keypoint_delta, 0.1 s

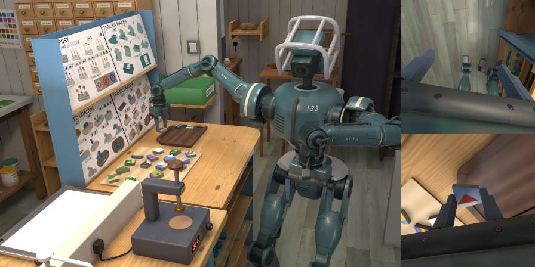R -245 803 1996, 0 100 -1, 69 1 73, 41. L 281 676 1045, 0 100 0, -82 0 57, 110. Base. Camera 886, -2 39 92, 100 5 0

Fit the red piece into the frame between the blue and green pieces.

R534501549511500500493499503 L500500500500500500500500500 B500500500
